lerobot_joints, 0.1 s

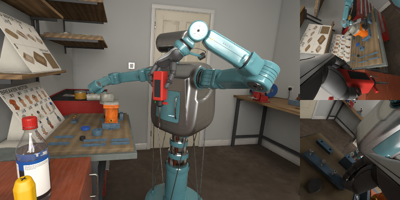R joints 79 64 -82 104 114 -97 -110, 352 -305 55, 0 0 -100, -87 50 0, 0, tips 15 38 124, 24 54 126, 6 53 125. L joints 109 69 -67 111 110 -77 -37, 459 270 325, 35 9 -93, -23 97 0, 36, tips 16 -21 124, 22 -72 126, 5 -72 126. Torso joints 296. Base. Camera 916 751 392, -64 -75 -19, -76 64 3
{"right_j1.pos": 78.7, "right_j2.pos": 63.9, "right_j3.pos": -81.7, "right_j4.pos": 103.7, "right_j5.pos": 114.5, "right_j6.pos": -96.6, "right_j7.pos": -110.2, "right_grip.pos": 0, "right_thumb_x.pos": 15.1, "right_thumb_y.pos": 38.5, "right_thumb_z.pos": 124.1, "right_index_x.pos": 24.4, "right_index_y.pos": 54.5, "right_index_z.pos": 125.7, "right_middle_x.pos": 6.5, "right_middle_y.pos": 53.3, "right_middle_z.pos": 125.2, "left_j1.pos": 108.7, "left_j2.pos": 69.4, "left_j3.pos": -67.2, "left_j4.pos": 110.9, "left_j5.pos": 109.8, "left_j6.pos": -77.1, "left_j7.pos": -36.8, "left_grip.pos": 38, "left_thumb_x.pos": 16.0, "left_thumb_y.pos": -20.9, "left_thumb_z.pos": 124.4, "left_index_x.pos": 22.0, "left_index_y.pos": -72.0, "left_index_z.pos": 125.6, "left_middle_x.pos": 5.2, "left_middle_y.pos": -72.0, "left_middle_z.pos": 125.6, "t1.pos": 295.6, "forward.pos": 0.0, "left.pos": 0.0, "turn_left.pos": 0.0}

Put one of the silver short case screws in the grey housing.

{"right_j1.pos": 79.7, "right_j2.pos": 64.3, "right_j3.pos": -80.9, "right_j4.pos": 104.4, "right_j5.pos": 115.4, "right_j6.pos": -97.8, "right_j7.pos": -109.3, "right_grip.pos": 0, "right_thumb_x.pos": 15.3, "right_thumb_y.pos": 40.8, "right_thumb_z.pos": 123.6, "right_index_x.pos": 23.6, "right_index_y.pos": 52.2, "right_index_z.pos": 125.7, "right_middle_x.pos": 6.4, "right_middle_y.pos": 52.7, "right_middle_z.pos": 125.5, "left_j1.pos": 108.8, "left_j2.pos": 69.4, "left_j3.pos": -67.2, "left_j4.pos": 110.9, "left_j5.pos": 109.9, "left_j6.pos": -77.2, "left_j7.pos": -36.7, "left_grip.pos": 22, "left_thumb_x.pos": 17.6, "left_thumb_y.pos": -47.9, "left_thumb_z.pos": 116.4, "left_index_x.pos": 20.3, "left_index_y.pos": -52.9, "left_index_z.pos": 119.8, "left_middle_x.pos": 5.2, "left_middle_y.pos": -64.4, "left_middle_z.pos": 123.5, "t1.pos": 295.7, "forward.pos": 0.1, "left.pos": -0.1, "turn_left.pos": 0.0}
